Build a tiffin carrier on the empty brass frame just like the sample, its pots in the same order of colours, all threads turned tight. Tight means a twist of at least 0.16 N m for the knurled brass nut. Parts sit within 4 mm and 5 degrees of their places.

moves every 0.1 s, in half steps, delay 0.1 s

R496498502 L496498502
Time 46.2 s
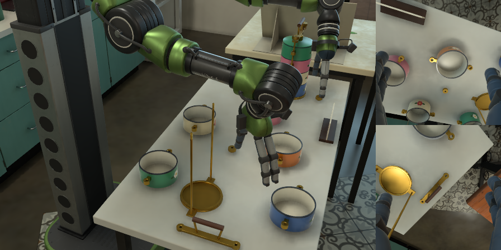C533 R536649439504600499539497408126t500425646i512574647m488574647e467576468 L599645533502600499481499402126t500575645i512426647m488426647e520577579

R496504502 L496502502
R496516502e505510497 L497516500e507510498
R497534500e505528497 L497534500e507528498
R497552500e508542496 L497554500e507544498
R499564502e509544495 L497564500e508546496
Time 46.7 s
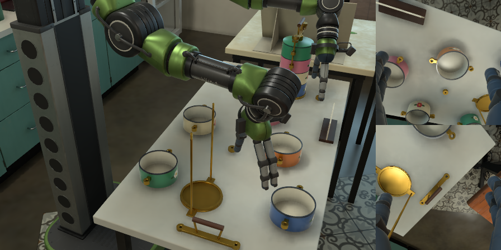C533 R535653440503600499539497408126t500425646i512574647m488574647e467578468 L599649533502600499481499402126t500575645i512426647m488426647e520579579

R499562502e508544496 L499562502e507546498
R499556502e505546497 L499556502e507548498
R496550502e504550498 L498550503e504550498
R496542502e503552500 L496542502e504552498
R496526502e503538500 L496526502e503538500
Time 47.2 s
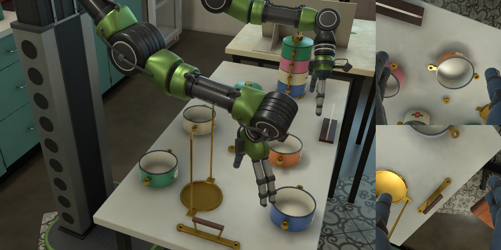C533 R536665439503600499539497408126t500425646i512574647m488574647e467590467 L599662533502600499481499402126t500575645i512426647m488426647e521590579

hold
hold
hold
R503506510501504496500 Lt500498500i500502500m500502500
R512512520499508492500t500504500i500496500m500496500 Lt500490500i500510500m500510500
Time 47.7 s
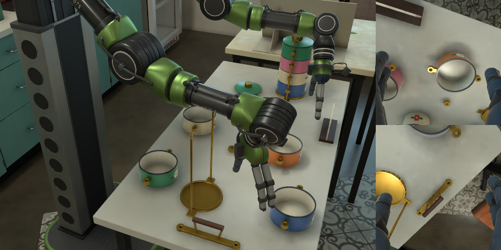C533 R536668440504600499539497408126t500425646i512574647m488574647e467596468 L599664533502600499481499402126t500575645i512426647m488426647e520596579

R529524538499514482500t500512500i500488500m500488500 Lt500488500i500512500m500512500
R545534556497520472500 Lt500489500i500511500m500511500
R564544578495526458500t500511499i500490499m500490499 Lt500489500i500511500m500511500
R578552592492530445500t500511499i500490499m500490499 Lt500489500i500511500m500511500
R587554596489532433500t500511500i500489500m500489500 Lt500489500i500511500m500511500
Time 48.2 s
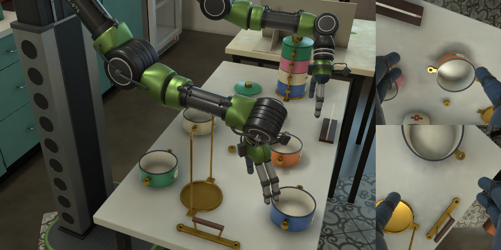C533 R545674449521598495526490404103t500439646i512560647m488560647e463602473 L599664533502600499481499402099t500559646i512443647m488443647e520596579

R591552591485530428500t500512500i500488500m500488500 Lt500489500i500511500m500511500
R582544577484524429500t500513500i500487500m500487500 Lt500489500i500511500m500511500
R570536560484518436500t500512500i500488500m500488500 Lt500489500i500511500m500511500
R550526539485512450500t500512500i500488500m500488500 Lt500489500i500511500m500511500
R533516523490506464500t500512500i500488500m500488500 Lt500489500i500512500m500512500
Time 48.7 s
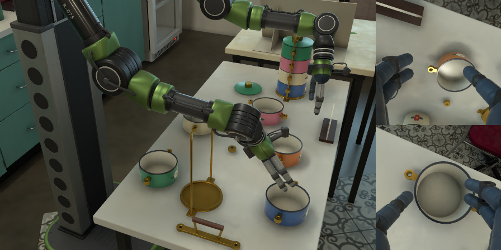C533 R563684466560577479500474403067t500458645i512542646m488542646e451614487 L599664533502600499481499402066t500542646i512459647m488459647e520596579

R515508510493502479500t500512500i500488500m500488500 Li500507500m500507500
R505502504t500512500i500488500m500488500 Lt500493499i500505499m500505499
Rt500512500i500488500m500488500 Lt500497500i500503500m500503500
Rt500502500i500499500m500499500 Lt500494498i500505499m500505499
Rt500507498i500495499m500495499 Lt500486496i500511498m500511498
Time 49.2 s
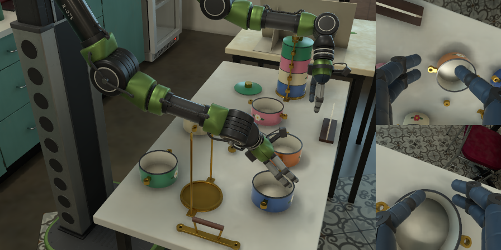C533 R567686468568569475495471405032t500475646i512525647m488525647e449615490 L599664533502600499481499402045t500531646i512469647m488469647e520596579

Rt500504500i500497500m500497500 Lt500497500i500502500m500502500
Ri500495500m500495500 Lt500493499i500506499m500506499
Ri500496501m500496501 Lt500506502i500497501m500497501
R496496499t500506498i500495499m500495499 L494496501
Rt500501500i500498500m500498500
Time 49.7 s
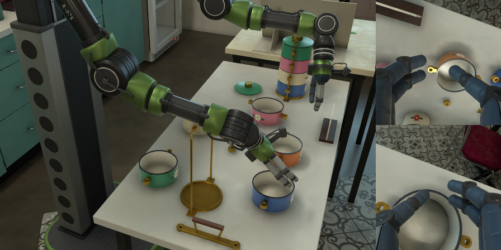C533 R567686468569568475495471404023t500480645i512520647m488520647e449615490 L599664533502600499481499402033t500525644i512475646m488475646e520596579

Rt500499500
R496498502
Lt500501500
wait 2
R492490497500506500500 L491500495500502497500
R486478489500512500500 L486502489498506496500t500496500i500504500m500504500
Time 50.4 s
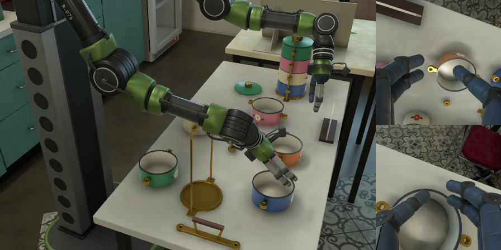C533 R567685468569568475495471404022t500480645i512519647m488519647e448615490 L599664533502600499481499402039t500529645i512473646m488473646e520596579

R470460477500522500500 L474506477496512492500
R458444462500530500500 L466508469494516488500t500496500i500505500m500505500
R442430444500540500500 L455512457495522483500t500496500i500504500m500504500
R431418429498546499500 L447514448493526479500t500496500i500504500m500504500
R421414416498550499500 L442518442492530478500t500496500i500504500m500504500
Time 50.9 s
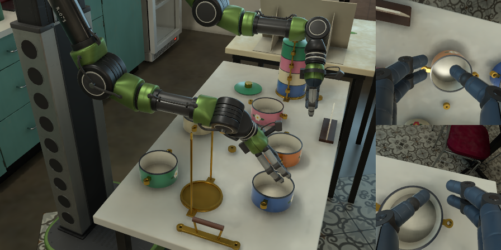C533 R559676460562569463476471407022t500480645i512519647m488519647e440619492 L594666527509599495471498404029t500524645i512478646m488478646e514601579

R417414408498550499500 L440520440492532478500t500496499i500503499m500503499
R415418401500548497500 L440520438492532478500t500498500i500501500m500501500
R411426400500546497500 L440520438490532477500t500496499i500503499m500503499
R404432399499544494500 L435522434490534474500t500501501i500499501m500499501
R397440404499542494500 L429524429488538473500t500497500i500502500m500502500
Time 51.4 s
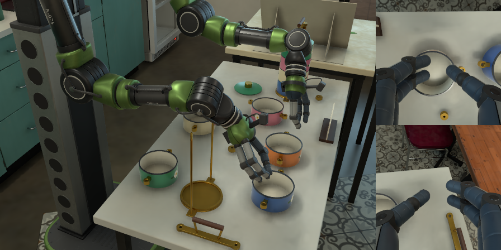C533 R541659440547568444446472421022t500480645i512519647m488519647e428623494 L582670513523596486449500414020t500519645i512482646m488482646e503609578

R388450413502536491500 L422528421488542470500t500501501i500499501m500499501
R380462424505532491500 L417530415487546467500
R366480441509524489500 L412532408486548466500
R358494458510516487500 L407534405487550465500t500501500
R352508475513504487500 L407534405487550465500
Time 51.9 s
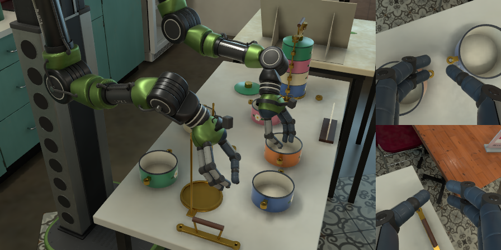C533 R516650423537568437427479435022t500480645i512519647m488519647e416625496 L566676495537587468426508434021t500519646i512481647m488481647e490615577

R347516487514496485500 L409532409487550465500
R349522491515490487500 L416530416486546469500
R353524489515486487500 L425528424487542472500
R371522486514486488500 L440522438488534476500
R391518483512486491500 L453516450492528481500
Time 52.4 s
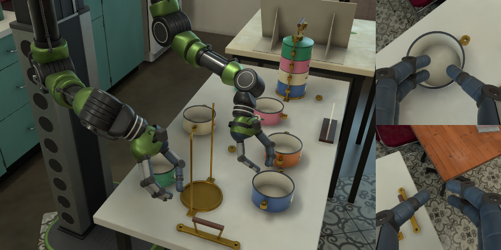C533 R485654419547570446429494430022t500480645i512519647m488519647e403626509 L548683476542574447411523460022t500520645i512481647m488481647e483617574

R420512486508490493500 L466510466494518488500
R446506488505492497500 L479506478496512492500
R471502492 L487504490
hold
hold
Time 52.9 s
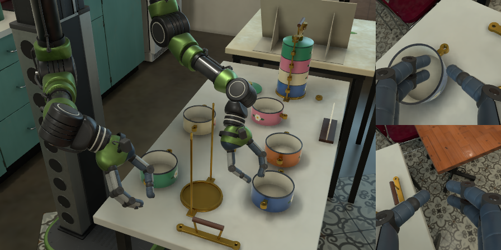C533 R471656416553571453434500425022t500480645i512519647m488519647e404625512 L543685469542568440409529470022t500520645i512481647m488481647e482617571

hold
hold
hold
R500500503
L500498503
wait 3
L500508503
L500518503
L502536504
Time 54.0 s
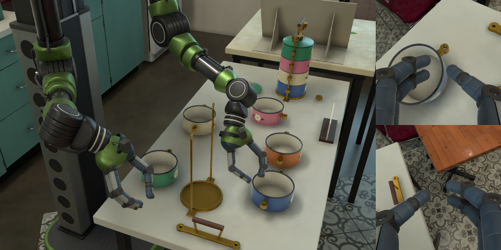C533 R471657416553571453434500425022t500480645i512519647m488519647e404625511 L543685469542568440409529470022t500520645i512481647m488481647e482616571

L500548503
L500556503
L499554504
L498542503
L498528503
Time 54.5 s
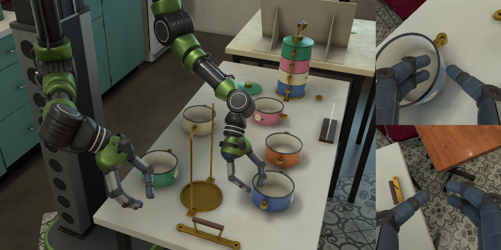C533 R472657416553571453434500425022t500480645i512519647m488519647e405625511 L543695469542568440409529470022t500520645i512481647m488481647e485614567

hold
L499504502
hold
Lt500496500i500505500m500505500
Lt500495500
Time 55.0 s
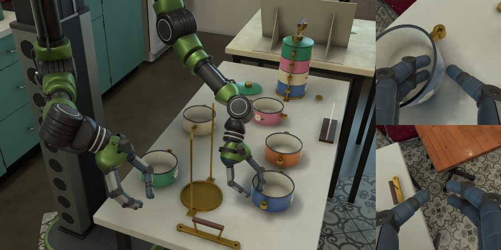C533 R471657416553571453434500425022t500480645i512519647m488519647e405625511 L543699469542568440409529470022t500520645i512481647m488481647e487612565

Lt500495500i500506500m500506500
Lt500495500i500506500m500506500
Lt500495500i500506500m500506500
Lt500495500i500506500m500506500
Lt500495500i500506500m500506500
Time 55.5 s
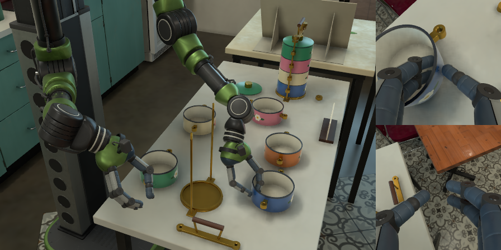C533 R471657416553571453434500425022t500480645i512519647m488519647e405625511 L543699469542568440409529470007t500513645i512489647m488489647e487612565

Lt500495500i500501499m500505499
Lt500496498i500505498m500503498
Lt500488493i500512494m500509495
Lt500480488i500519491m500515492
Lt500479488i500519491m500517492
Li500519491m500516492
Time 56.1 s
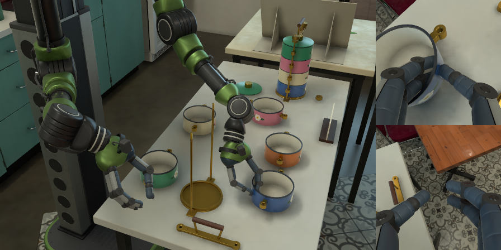C533 R472657416553571453434500425022t500480645i512519647m488519647e405625511 L543699469542569440409529470000t500508644i512491647m488494646e487612565

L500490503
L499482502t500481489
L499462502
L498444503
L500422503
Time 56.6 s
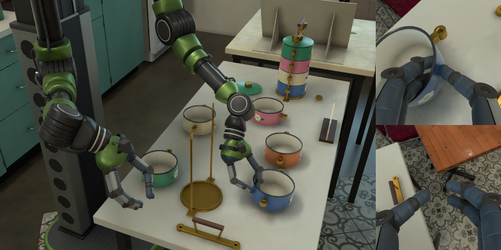C533 R472657416553571453434500425022t500480645i512519647m488519647e405625511 L543696469541569440409528470000t500508644i512491647m488494646e486613566

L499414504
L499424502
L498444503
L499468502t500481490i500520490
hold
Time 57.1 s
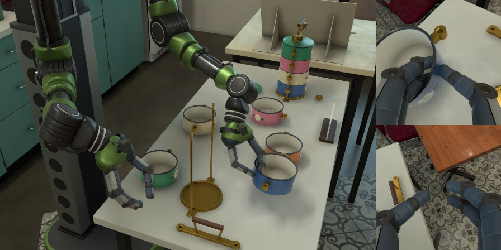C533 R471657416553571453434500425022t500480645i512519647m488519647e405625511 L543681469541569440409528470000t500508644i512491647m488494646e481617572

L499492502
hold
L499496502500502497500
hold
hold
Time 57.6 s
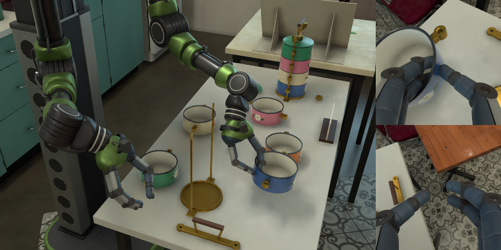C533 R472657416553571453434500425022t500480645i512519647m488519647e405625511 L543680469541568440409529470000t500508644i512491647m488494646e481617572

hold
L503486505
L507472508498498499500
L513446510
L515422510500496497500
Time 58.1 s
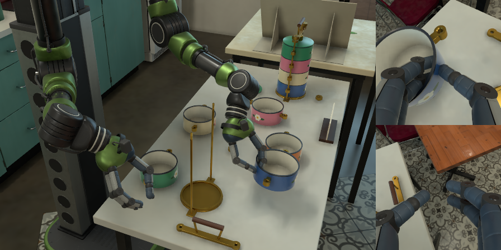C533 R472657416553571453434500425022t500480645i512519647m488519647e405625511 L544678470542568440409529470000t500508644i512491647m488494646e481617573

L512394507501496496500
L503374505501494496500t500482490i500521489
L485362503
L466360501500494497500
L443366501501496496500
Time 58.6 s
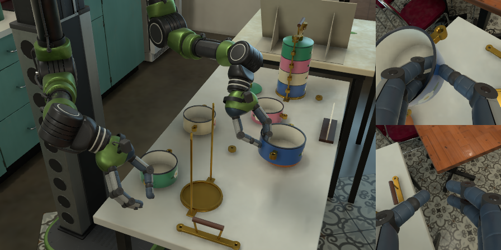C533 R472657416553571453434500425022t500480645i512519647m488519647e405625511 L545655471545567441411531467000t500508644i512491647m488494646e479618575

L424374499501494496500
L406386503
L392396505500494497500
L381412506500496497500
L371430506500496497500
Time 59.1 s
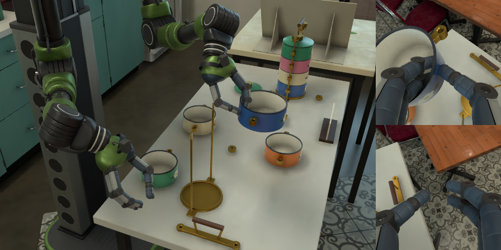C533 R471657416553571453434500425022t500480645i512519647m488519647e405625511 L527630471548567443413533464000t500508644i512491647m488494646e473620575

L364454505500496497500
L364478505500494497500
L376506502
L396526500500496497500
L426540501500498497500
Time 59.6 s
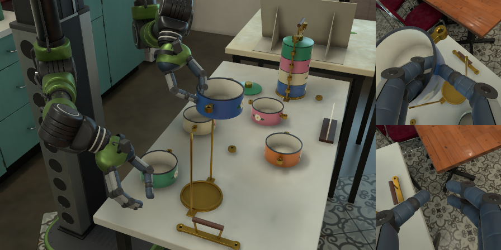C533 R471657416553571453434500425022t500480645i512519647m488519647e405625511 L500624471552566445415534461000t500508644i512491647m488494646e463623579

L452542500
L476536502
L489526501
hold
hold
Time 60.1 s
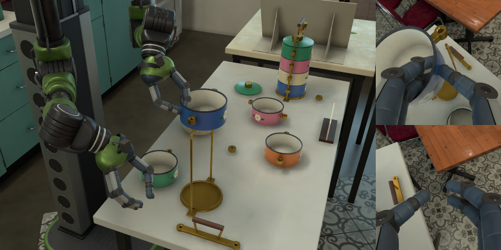C533 R472657416553571453434500425022t500480645i512519647m488519647e405625511 L492632470552565446415535460000t500508644i512491647m488494646e460624584

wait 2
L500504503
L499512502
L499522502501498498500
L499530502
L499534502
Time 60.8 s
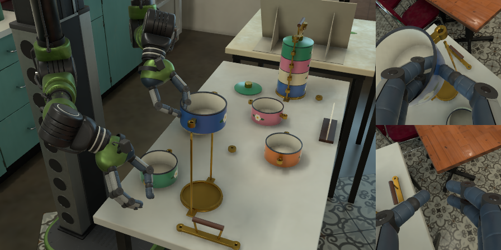C533 R471657416553571453434500425022t500480645i512519647m488519647e405625511 L492634470552566446415535460000t500508644i512491647m488494646e459624585

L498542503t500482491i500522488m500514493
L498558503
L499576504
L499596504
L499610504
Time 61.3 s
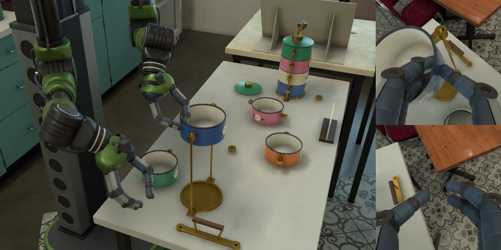C533 R471657416553571453434500425022t500480645i512519647m488519647e405625511 L492645470553566446416535460000t500508644i512492647m488494646e458625588

L498618503
L498622503
L498622503
L499622504
L499620504
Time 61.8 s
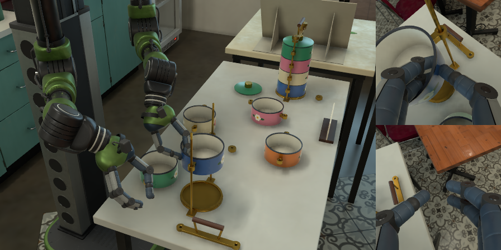C533 R471657416553571453434500425022t500480645i512519647m488519647e405625511 L492670470553566446416535460000t500508644i512492647m488494646e458625591

L499616504
L499604504
L499588504
L498560503
L499536502t500486493i500517491m500511495
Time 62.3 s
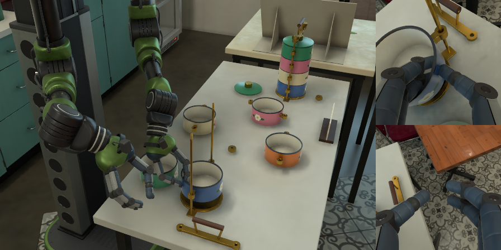C533 R472657416553571453434500425022t500480645i512519647m488519647e405625511 L492694470553566446416535460000t500508644i512492647m488494646e459625588

Lt500495498i500506497m500504498
Lt500501500i500499500m500499500
Lt500502500i500498500m500498500
Lt500503500i500497500m500497500
Lt500504500i500497500m500496500
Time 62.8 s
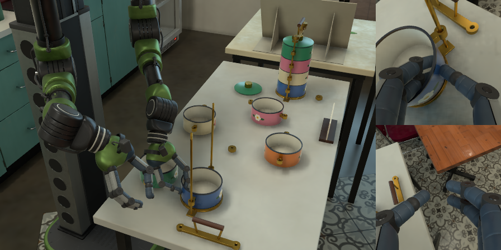C533 R471657416553571453434500425022t500480645i512519647m488519647e405625511 L492698470553565446416535460003t500510644i512489647m488492646e459624586

Lt500510501i500492500m500489500
hold
Lt500506501
hold
hold
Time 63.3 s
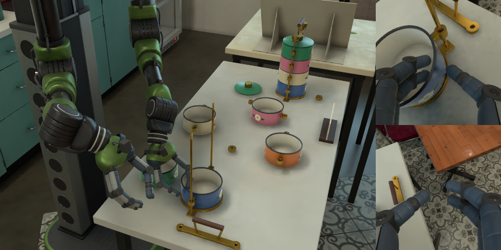C533 R471657416553571453434500425022t500480645i512519647m488519647e405625511 L492698470553565446416536460022t500520645i512481647m488481646e459624586

hold
L499492502
L500482503
L501468506
L501454511
L505440526499498502500
L507430546497498500500
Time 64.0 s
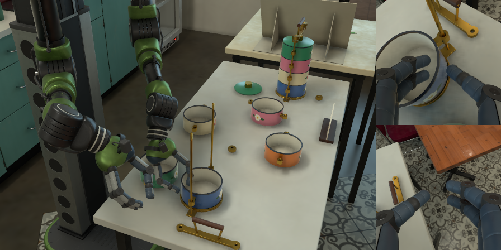C533 R471657416553571453434500425022t500480645i512519647m488519647e405625511 L492694470553565446416535460022t500520645i512481647m488481646e459625588

L513426574496496502500
L518428598495494503500
L520438620493490505500
L521450636492488504500
L517468648492486504500
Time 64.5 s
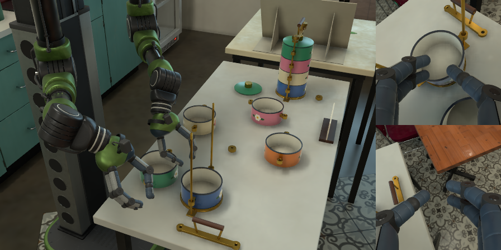C533 R471657416553571453434500425022t500480645i512519647m488519647e405625511 L495680486553565446416532456022t500520645i512481647m488481646e454626605

L513482652495486503500
L508496656496486505500
L502506656498484503500
L496516657500484503500
L492522653502484501500
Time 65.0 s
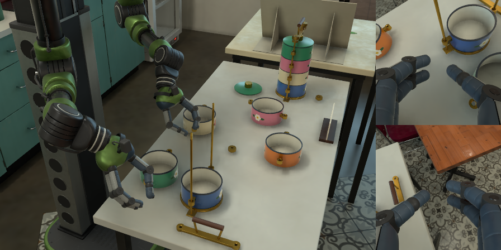C533 R472657417553571453434500425022t500480645i512519647m488519647e405625511 L498676517556565449419527447022t500520645i512481647m488481646e440620630

L489528651504484501500
L486532644504484501500
L486530629506486499500
L485528607506488499500
L490522578506492499500
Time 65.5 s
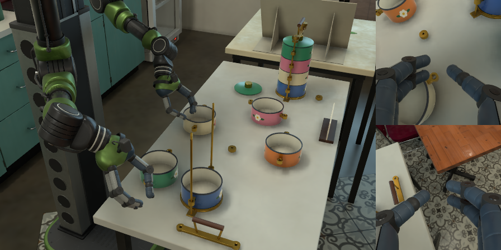C533 R471657417553571453434500425022t500480645i512519647m488519647e405625511 L496682549560567456425527439022t500520645i512481647m488481646e416609638

L492518552504494501500
L495510529
hold
L501502506
hold
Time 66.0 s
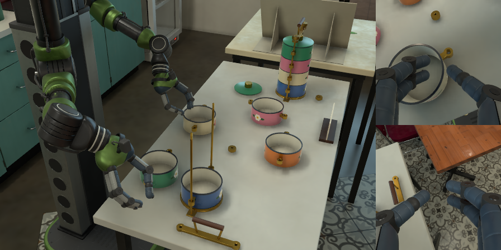C533 R471657417553571453434500425022t500480645i512519647m488519647e405625511 L494685560562568461428529437022t500520645i512481647m488481646e404605630

hold
hold
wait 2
L501500498
hold
hold
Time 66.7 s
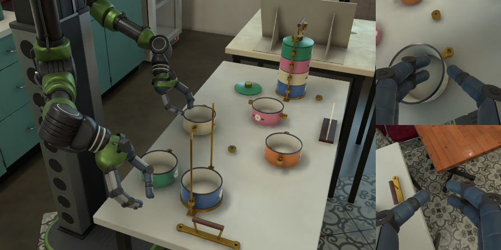C533 R471657417553571453434500425022t500480645i512519647m488519647e405625511 L494685560562568461428529437022t500520645i512481647m488481646e404606630

hold
L500508500
L498518499
L498536499
L498550499498498499500
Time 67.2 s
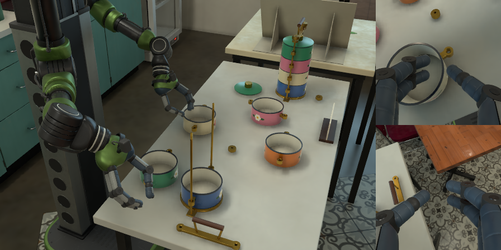C533 R471657417553571453434500425022t500480645i512519647m488519647e405625511 L494687559562568461428529437022t500520645i512481647m488481646e405606630

L500558500
L499556502
L500544500500500500500
L499530502
hold
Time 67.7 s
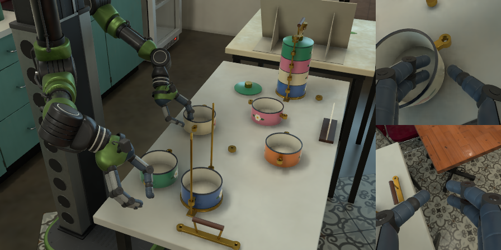C533 R471657417553571453434500425022t500480645i512519647m488519647e405625511 L494698559562568461428529436022t500520645i512481647m488481646e409609630

hold
hold
Lt500496500i500505499m500503500
Lt500495500i500506499m500504500
Lt500495500i500506500
Lt500495500i500505500m500504500
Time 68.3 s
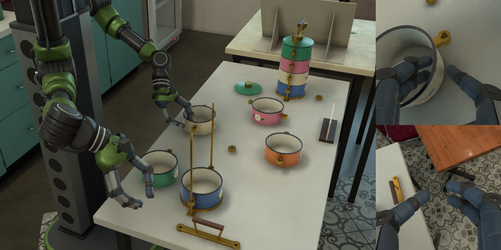C533 R471657417553571453434500425022t500480645i512519647m488519647e405625511 L494699559562568461428529436015t500516645i512485646m488483646e409610629

Lt500495500i500504500m500504500
Lt500495500i500505500m500504500
Lt500495500i500505500m500504500
Lt500495500i500500499m500504500
Lt500499500i500499499m500504500
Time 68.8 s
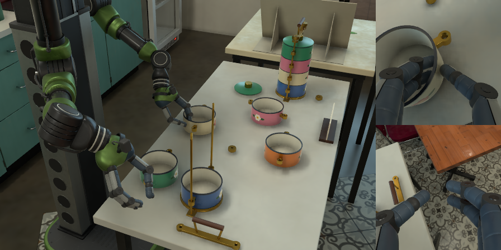C533 R471657417553571453434500425022t500480645i512519647m488519647e405625511 L494699559562568461428529436004t500510646i512489647m488489646e409610629

Lm500504500
L500500500m500504500
Lt500494498i500503499m500502499
Lt500486493i500510496m500508496
Lt500479488i500516493m500514492
Lt500478487i500517492m500517491
L500492500t500480489
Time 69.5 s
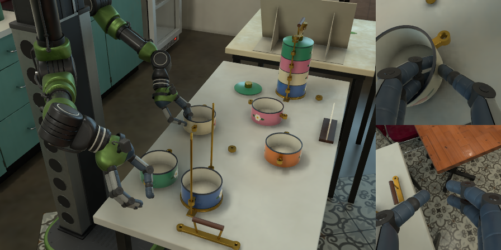C533 R471657417553571453434500425022t500480645i512519647m488519647e405625511 L494699559562568461428529436000t500506644i512489646m488492646e409610629

L499484502i500517492
L499464502
L499444502
L500422500
L499416502
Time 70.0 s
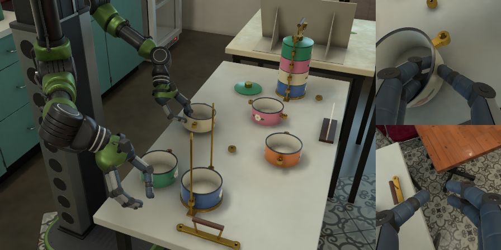C533 R471657417553571453434500425022t500480645i512519647m488519647e405625511 L494694559562568461428529436000t500506644i512489646m488492646e408608630

L502426501
L500446503
L502468501
hold
hold
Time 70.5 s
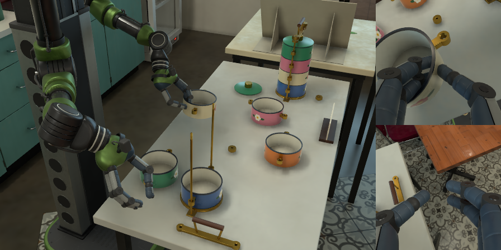C533 R471657417553571453434500425022t500480645i512519647m488519647e405625511 L494681559562568461428529436000t500506644i512489646m488492646e403604632

hold
hold
L498492493501500498500
L496482482t500482490i500519491
L493464464
